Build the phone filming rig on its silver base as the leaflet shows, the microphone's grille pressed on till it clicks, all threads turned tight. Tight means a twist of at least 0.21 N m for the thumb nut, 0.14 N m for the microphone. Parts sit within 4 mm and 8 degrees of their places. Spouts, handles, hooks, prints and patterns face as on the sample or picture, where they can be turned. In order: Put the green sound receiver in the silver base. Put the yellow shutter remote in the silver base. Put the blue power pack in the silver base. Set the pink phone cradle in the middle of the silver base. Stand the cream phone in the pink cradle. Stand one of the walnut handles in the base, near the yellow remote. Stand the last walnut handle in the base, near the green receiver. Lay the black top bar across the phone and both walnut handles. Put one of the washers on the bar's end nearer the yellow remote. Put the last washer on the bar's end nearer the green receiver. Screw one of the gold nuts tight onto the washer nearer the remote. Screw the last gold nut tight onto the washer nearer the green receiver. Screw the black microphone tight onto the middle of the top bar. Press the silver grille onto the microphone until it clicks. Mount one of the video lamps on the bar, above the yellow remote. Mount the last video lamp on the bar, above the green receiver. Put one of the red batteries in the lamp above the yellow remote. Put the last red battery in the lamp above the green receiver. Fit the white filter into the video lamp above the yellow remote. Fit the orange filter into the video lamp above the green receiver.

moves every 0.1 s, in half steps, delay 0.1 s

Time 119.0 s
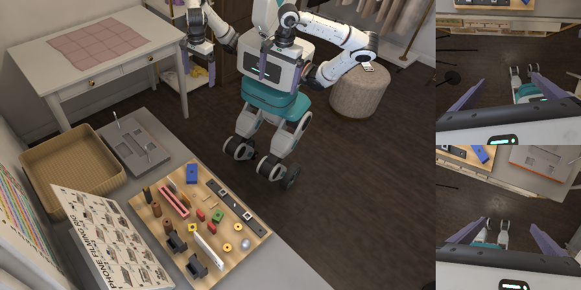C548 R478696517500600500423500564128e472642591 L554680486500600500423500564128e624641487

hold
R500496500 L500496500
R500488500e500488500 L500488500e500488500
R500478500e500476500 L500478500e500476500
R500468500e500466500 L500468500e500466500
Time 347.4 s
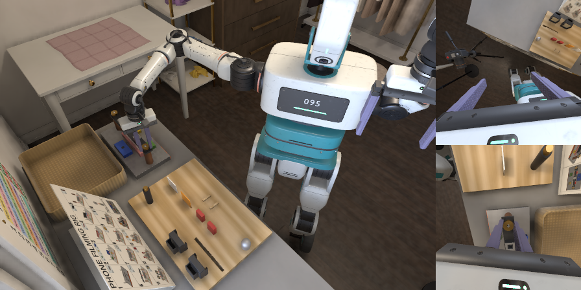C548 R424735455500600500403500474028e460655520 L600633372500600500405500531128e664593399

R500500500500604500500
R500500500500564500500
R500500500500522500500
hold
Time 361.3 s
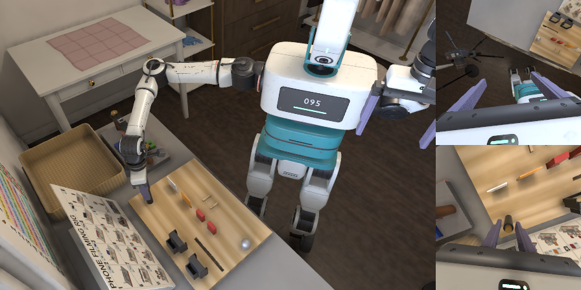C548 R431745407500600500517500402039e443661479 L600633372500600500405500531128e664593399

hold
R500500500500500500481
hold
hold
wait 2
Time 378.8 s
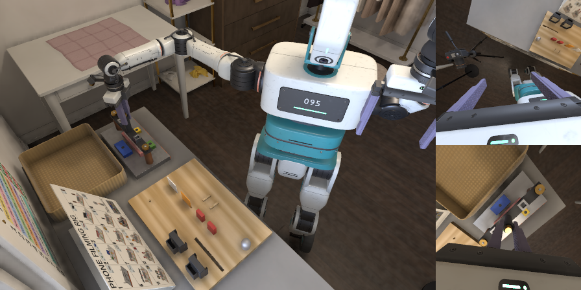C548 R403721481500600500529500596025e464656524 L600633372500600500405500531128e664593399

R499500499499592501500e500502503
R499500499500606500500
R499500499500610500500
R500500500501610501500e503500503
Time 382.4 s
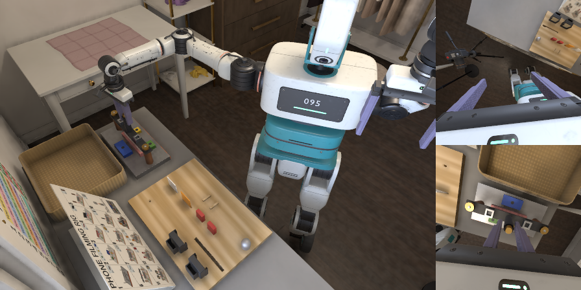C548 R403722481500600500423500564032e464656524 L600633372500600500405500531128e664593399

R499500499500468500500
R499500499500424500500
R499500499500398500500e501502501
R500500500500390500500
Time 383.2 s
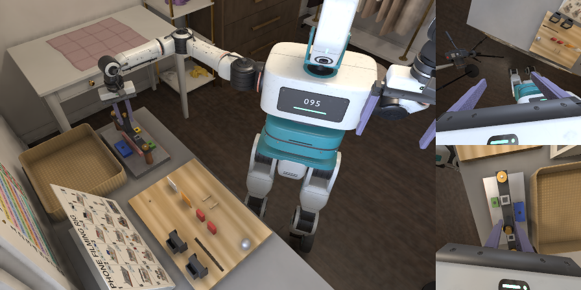C548 R403722481500600500419500442032e464656524 L600633372500600500405500531128e664593399

R500500500500390500500
R500500500500390500500e501500501
R500500500500390500500
R500500500500390500500e499506501
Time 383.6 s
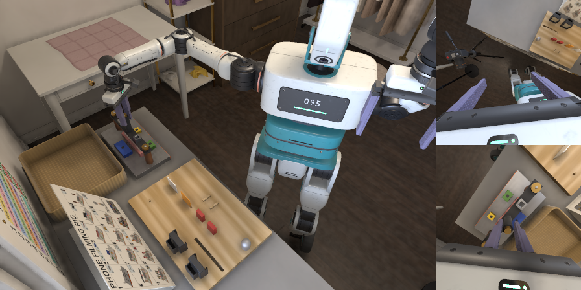C548 R403722481500600500479500402032e464655524 L600633372500600500405500531128e664593399

R500500500500388500500
R500500500500388500500
R500500500500390500500e501498501
R500500500500390500500
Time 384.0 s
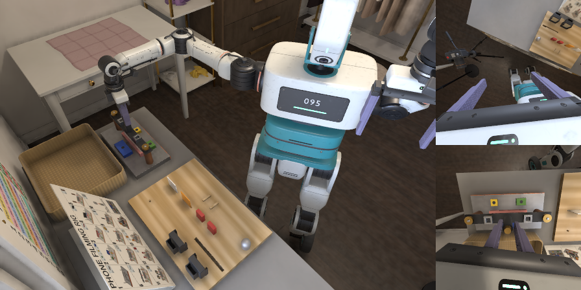C548 R403722481500600500567500426032e464655524 L600633372500600500405500531128e664593399

R500500500500390500500e497506500
R500500500500390500500
R500500500500390500500
R500500500501390499500e499500499
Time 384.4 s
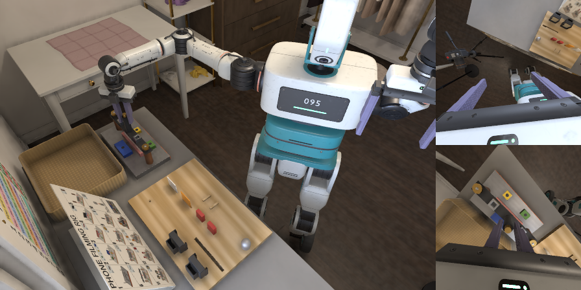C548 R403722481500600500600500500032e464655524 L600633372500600500405500531128e664593399

R500500500500390500500
R500500500500390500500e499506501
R500500500500390500500
R500500500500390500500
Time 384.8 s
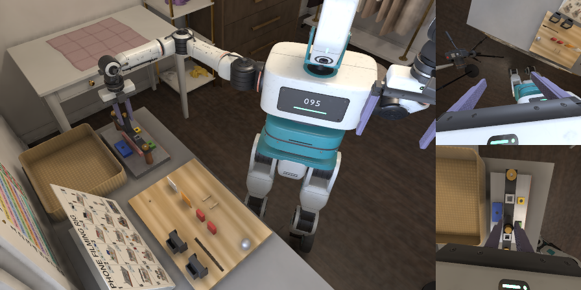C548 R402722481500600500575500567032e464656524 L600633372500600500405500531128e664593399

R500500500500390500500e497502500
R500500500500390500500
R500500500500418500500
R500500500501464499500
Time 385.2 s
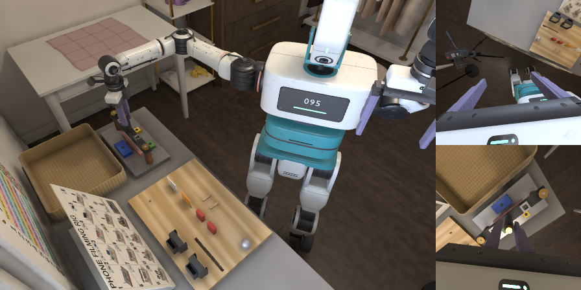C548 R403722481500600500498500600032e464656524 L600633372500600500405500531128e664593399

hold
R500500500500500500500
R499500501500500500489
hold
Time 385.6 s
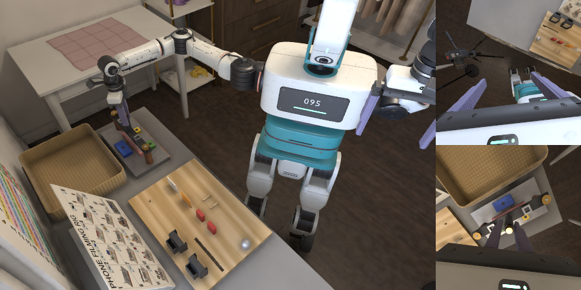C548 R402722481500600500495500600032e464655524 L600633372500600500405500531128e664593399

R500500500
hold
hold
hold
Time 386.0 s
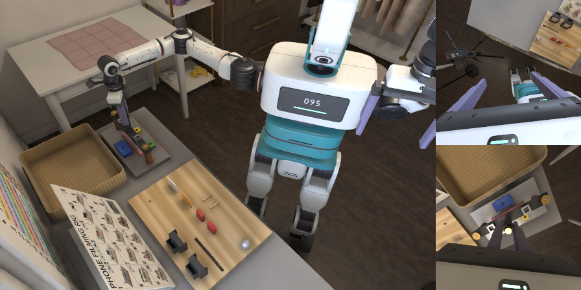C548 R402722481500600500495500600025e464655524 L600633372500600500405500531128e664593399

hold
R501500499499530501494
R501500499499574501500e500506503
R501500499500602500500
R500500497500610500500
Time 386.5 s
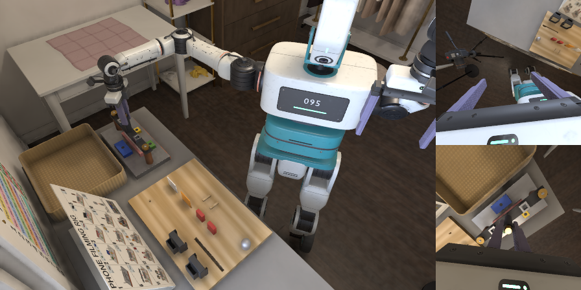C548 R402722481500600500530500595025e464656524 L599633372500600500405500531128e664593399

R501500499500610500500e503500503
R501500499500610500500
R501500499500612500500e499506501
R501500499501612501500
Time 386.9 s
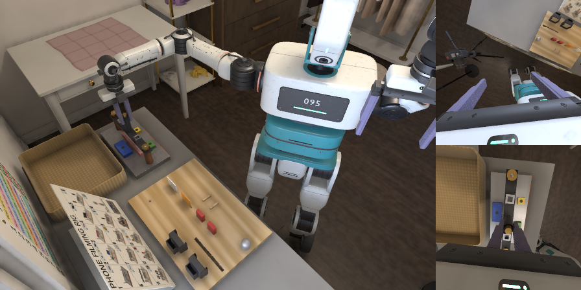C548 R402722481500600500591500541025e464656524 L600633372500600500405500531128e664593399

R501500499500610500500
R501500499500610500500e499504501
R501500499500610500500
R501500499500610500500
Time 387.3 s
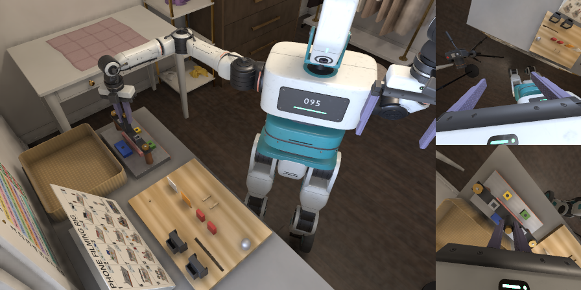C548 R402722481500600500592500460025e464656524 L600633372500600500405500531128e664593399

R501500499500612500500e497502500
R501500499500612500500
R501500499500610500500
R501500499500610500500e497502500
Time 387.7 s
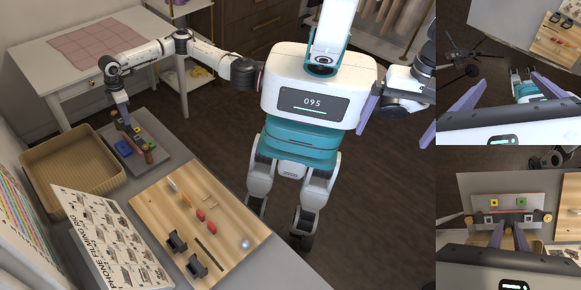C548 R402722481500600500531500405025e464655524 L600633372500600500405500531128e664593399

R501500499500610500500
R501502499500610500500
R501502499500610500500e497504500
R501502499500610500500
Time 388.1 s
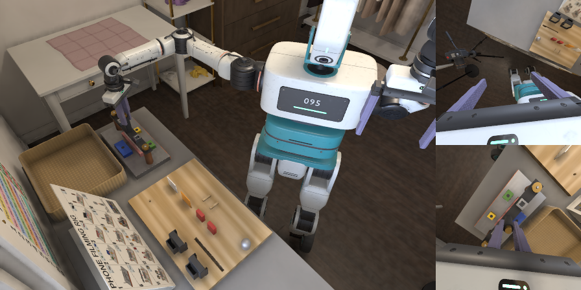C548 R402722481500600500450500413025e464656524 L600633372500600500405500531128e664593399

R501500499499610499500
R501500499499610499500e500498500
R501500499500612500500
R501500499500612500500e497506500
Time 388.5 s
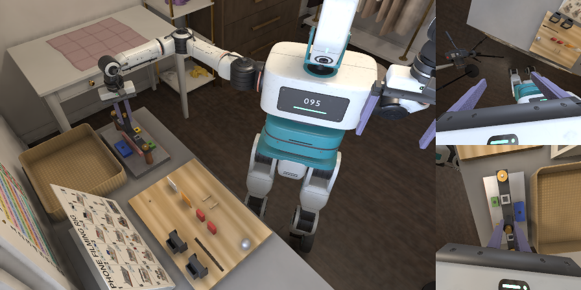C548 R402722481500600500402500479025e464655524 L600633372500600500405500531128e664593399

R501500499500610500500
R500500497500610500500
R501500499500582500500
R501500499500536500500
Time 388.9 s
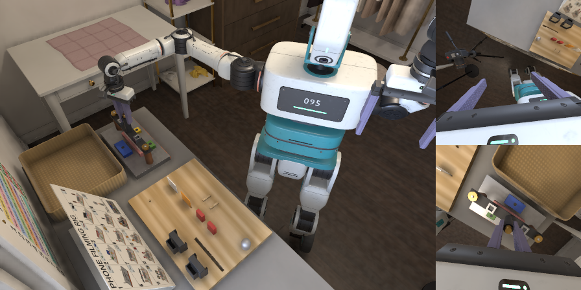C548 R402722481500600500417500556025e464655524 L600633372500600500405500531128e664593399

hold
hold
R501500499500500500510
R501500499500500500507
hold
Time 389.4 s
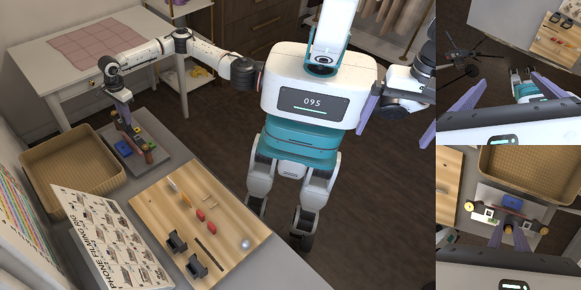C548 R402722481500600500423500563025e464655524 L600633372500600500405500531128e664593399

hold
R500500500500488500500e501506501
R500500500500448500500
R499500501500410500500e501502501
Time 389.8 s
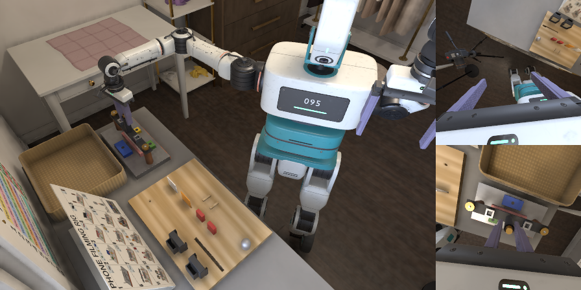C548 R403722481500600500417500556032e464655524 L600633372500600500405500531128e664593399

R499500501500392500500
R500500500500390500500e499506501
R500500500500390500500
R500502500500390500500
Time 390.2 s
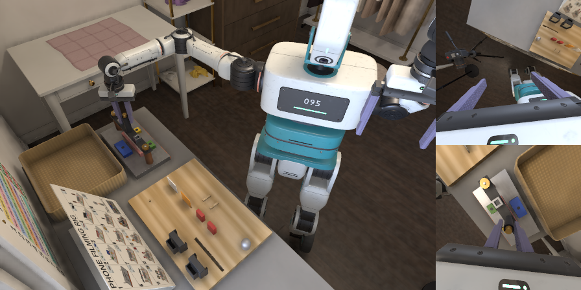C548 R402722481500600500402500480032e464656524 L600633372500600500405500531128e664593399

R500500500500390500500e501500501
R500500500500390500500
R500500500500390500500e501502501
R500500500500390500500
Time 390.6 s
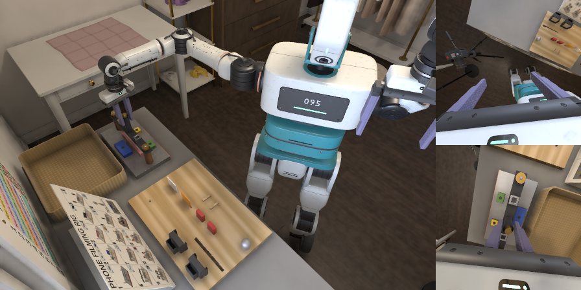C548 R403722481500600500450500414032e464655524 L600633372500600500405500531128e664593399

R500500500500390500500e499506501
R500500500500390500500
R499500499500390500500
R500500500500390500500e497502500
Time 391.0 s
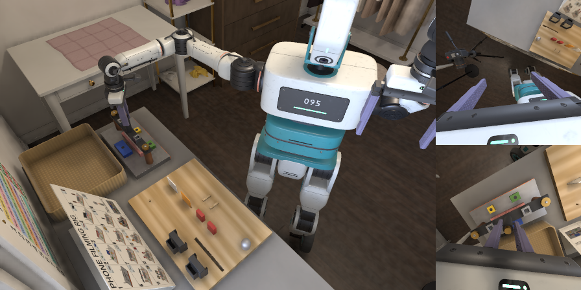C548 R403722481500600500520500402032e464656524 L600633372500600500405500531128e664593399

R500500500500390500500
R500500500500390500500
R500500500500388500500e499504501
R500500500500388500500
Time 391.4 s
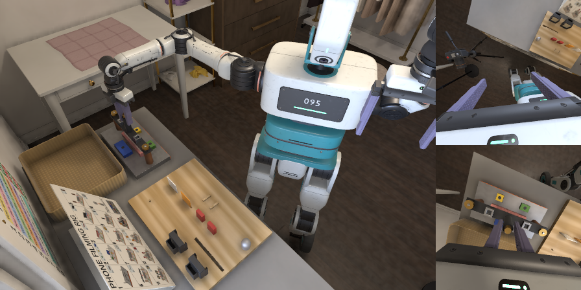C548 R402722481500600500591500459032e464656524 L600633372500600500405500531128e664593399

R500500500500390500500
R500500500501390499500e499500499
R500500500501390499500
R500500500500390500500
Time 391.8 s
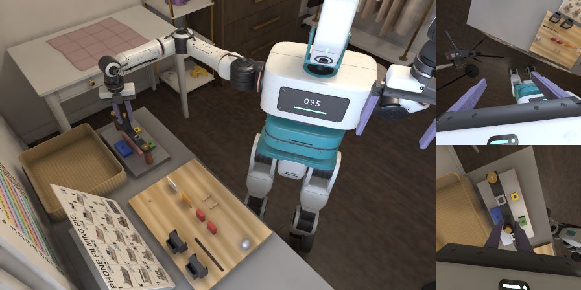C548 R402722481500600500591500541032e464656524 L600633372500600500405500531128e664593399

R500500500500390500500e500504503
R500500500500390500500
R499500499500390500500
R500500500500400500500e497504500
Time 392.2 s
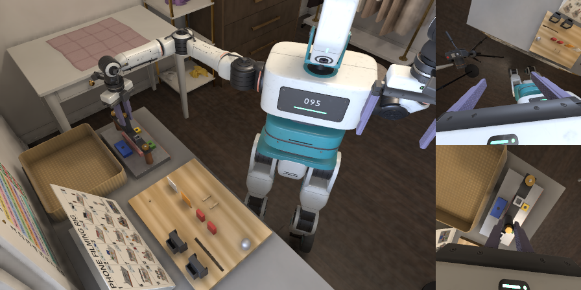C548 R402722481500600500531500595032e464655524 L600633372500600500405500531128e664593399

R500500500500440500500
hold
hold
R501500501501500499489
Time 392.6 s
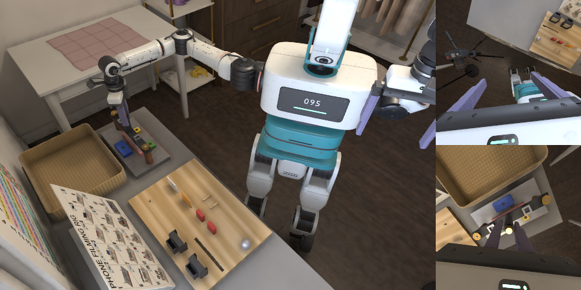C548 R402722481500600500495500600032e464656524 L600633372500600500405500531128e664593399

hold
hold
R500500497
hold
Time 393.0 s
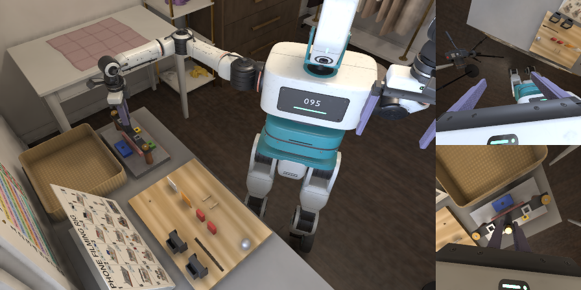C548 R402722481500600501495499600025e464656524 L600633372500600500405500531128e664593399

R500500497499530501494
R500500497499574501500
R500500497500602500500e500500500
R499500499500610500500
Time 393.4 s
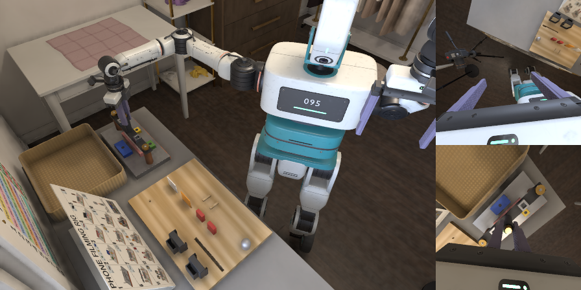C548 R403722481500600500531500595025e464655524 L600633372500600500405500531128e664593399

R499500499499610501500e500504503
R500500500499610501500
R500500500500610500500
R500500500500610500500e499504501
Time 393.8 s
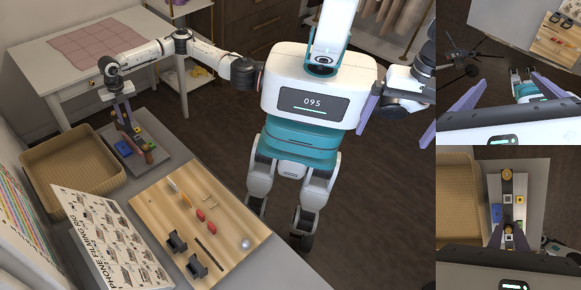C548 R402722481500600500595500531025e464655524 L600633372500600500405500531128e664593399

R501500499500610500500
R501500499500612500500
R501500499500610500500e499502501
R501500499500610500500
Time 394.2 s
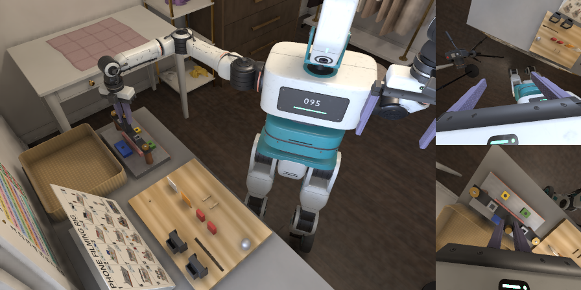C548 R402722481500600500587500450025e464656524 L599633372500600500405500531128e664593399

R501500499500610500500
R501500499500610500500e501498501
R501500499500610500500
R501500499500610500500e499506501
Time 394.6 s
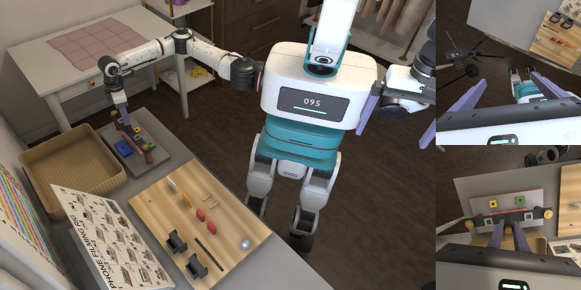C548 R402722481500600500521500402025e464655524 L600633372500600500405500531128e664593399

R503500497500610500500
R503500497500610500500
R503500497500610500500e497502500
R503500497500610500500
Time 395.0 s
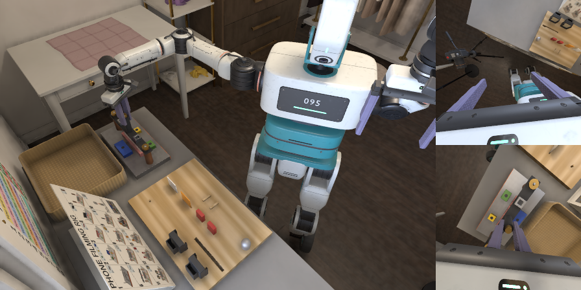C548 R402722481500600500442500419025e464656524 L599633372500600500405500531128e664593399

R503500497500610500500
R503500497500610500500e500498500
R501500496500610500500
R501500496499610499500e500502500
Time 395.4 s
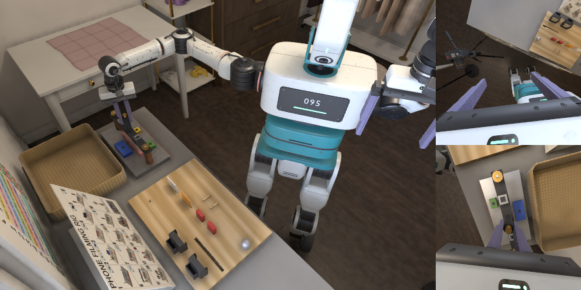C548 R402722481500600500401500489025e464655524 L600633372500600500405500531128e664593399

R501500496499610499500
R501500496500610500500e497506500
R501500496500582500500
R501500496499536499500
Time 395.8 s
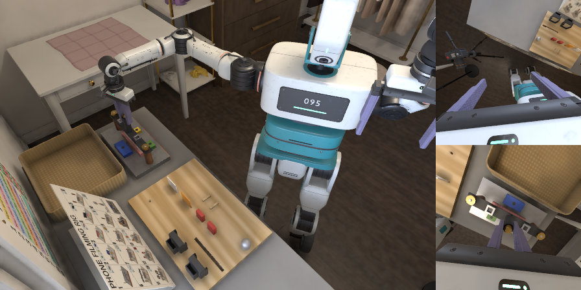C548 R402722481500600500420500560025e464656524 L599633372500600500405500531128e664593399

hold
R500500497500500500500
hold
R500500497500500500510
R500500497500498500507
hold
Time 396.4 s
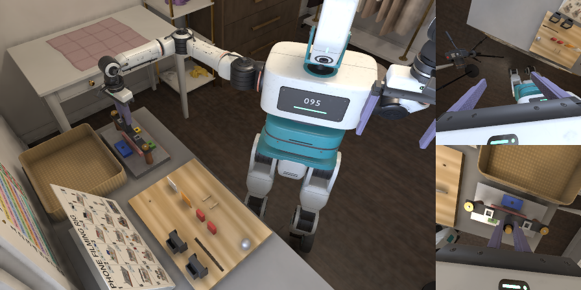C548 R402722481500600500423500563025e464656524 L600633372500600500405500531128e664593399

hold
hold
R500500500500472500500
R500500500500426500500
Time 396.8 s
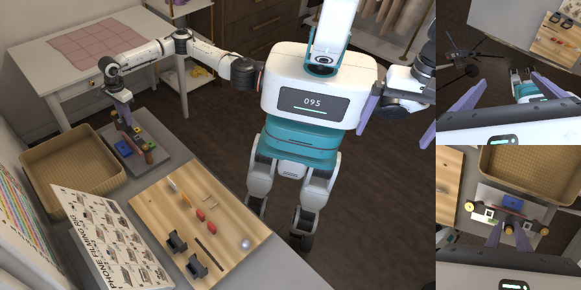C548 R402722481500600500417500556032e464656524 L600633372500600500405500531128e664593399

R500500500500398500500e501500501
R500500500500390500500
R500500500500390500500e501502501
R500500500500390500500
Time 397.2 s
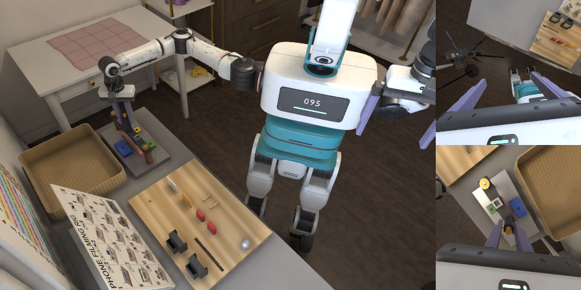C548 R402722481500600500402500479032e464655524 L600633372500600500405500531128e664593399

R500500500500390500500e501502501
R499500501500390500500
R500500500500390500500e499506501
R500500500500390500500
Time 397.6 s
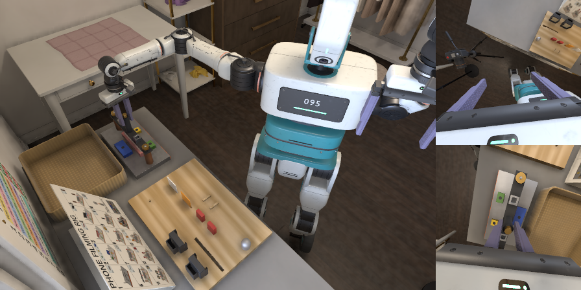C548 R402722481500600500450500414032e464656524 L600633372500600500405500531128e664593399

R500500500500390500500
R500500500500390500500e501500501
R500500500500390500500
R500500500500390500500e499506501
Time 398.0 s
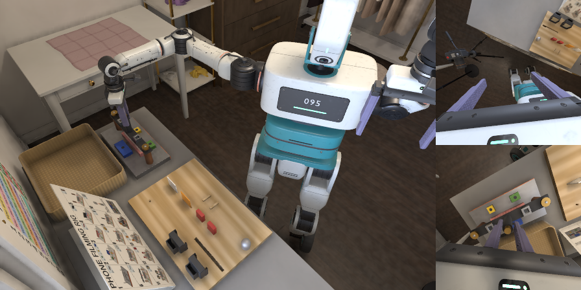C548 R403722481500600500530500405032e464655524 L600633372500600500405500531128e664593399

R500500500500390500500
R500500500500388500500
R500500500500388500500e501498501
R500500500500390500500
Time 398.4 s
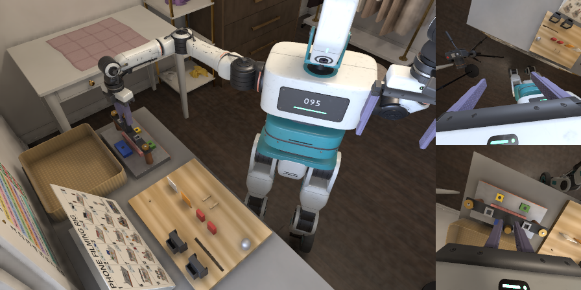C548 R402722481500600500591500460032e464655524 L600633372500600500405500531128e664593399

R500500500500390500500e499506501
R500500500500390500500
R500500500500390500500
R500500500500390500500e497504500
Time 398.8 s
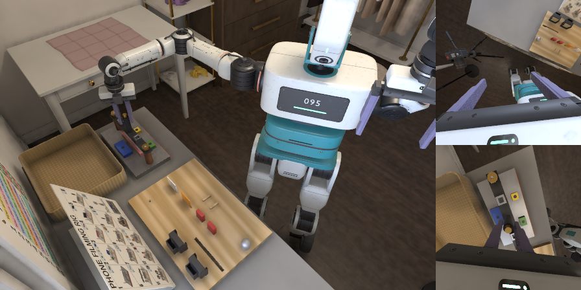C548 R402722481500600500591500541032e464655524 L600633372500600500405500531128e664593399

R500500500500390500500
R500500500500390500500
R500500500501390499500e499500499
R500500500501390499500
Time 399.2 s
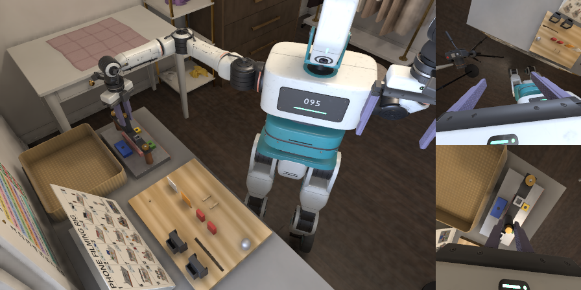C548 R403722481500600500531500595032e464656524 L600633372500600500405500531128e664593399

R500500500500418500500
R500500500500464500500
hold
R500500500500500500500
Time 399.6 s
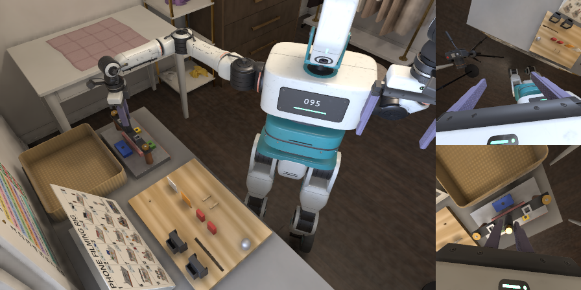C548 R403722481500600500495500600032e464655524 L600633372500600500405500531128e664593399

R500500500500500500489
hold
hold
hold
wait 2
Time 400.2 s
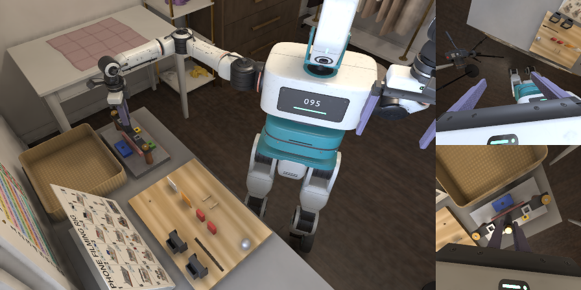C548 R403722481500600500495500600025e464655524 L600633372500600500405500531128e664593399

hold
R500500497499528501494e497506500
R500500497499572501500
R500500497500600500500e500502500
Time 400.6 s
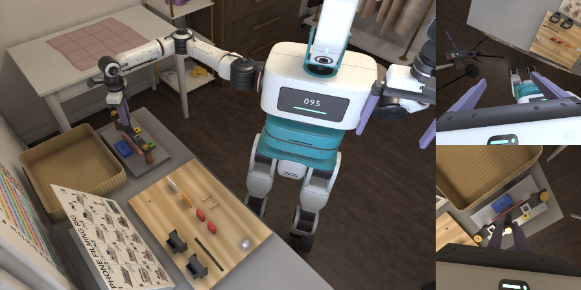C548 R403722481500600500510500599025e464656524 L600633372500600500405500531128e664593399

R499500499500608500500
R499500499499608501500e500504503
R499500499500608500500
R500500500500608500500
